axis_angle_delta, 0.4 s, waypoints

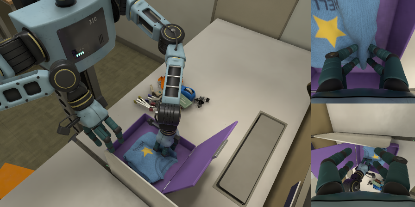R 439 -218 1011, 46 1 -89, -89 0 -46, 49, tips 19 -33 131, 19 33 131, -19 32 131, -19 -33 131. L 512 -28 780, 0 0 -100, 0 100 0, 20, tips 19 17 130, 19 -19 130, -19 -16 130, -19 16 130. Base. Camera 745 -386 1563, -40 50 -77, 78 62 0

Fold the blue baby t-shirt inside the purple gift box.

right position: 0.0 0.0 0.0; gripper: 5.0; thumb: 0.0 0.0 0.0; index: 0.0 0.0 0.0; middle: 0.0 0.0 0.0; ring: 0.0 0.0 0.0
left position: 0.4 0.0 0.9; gripper: 0.0; thumb: 0.0 -0.6 -0.1; index: 0.0 1.0 -0.2; middle: 0.0 0.8 -0.2; ring: 0.0 -0.9 -0.2
